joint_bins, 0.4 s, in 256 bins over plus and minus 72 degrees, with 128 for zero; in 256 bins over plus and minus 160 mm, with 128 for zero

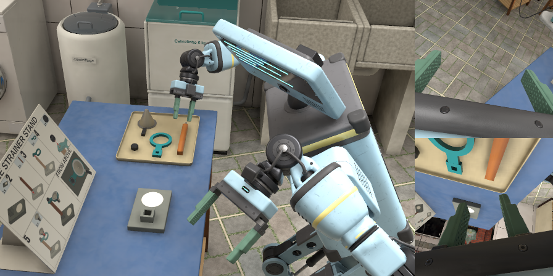R joints 90 77 -58 109 -63 70 93, 468 -311 119, 11 63 -77, -90 -27 -35, 42. L joints 80 111 -3 138 81 -98 -108, 338 487 391, 62 54 -56, 65 -76 -1, 110. Torso joints 378. Base. Camera 340 1121 1091, 2 -80 -59, -100 -5 3

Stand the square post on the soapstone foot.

131 128 119 122 127 132 150 98 128 128 128 128 128 128 128 255 128 128 128 128
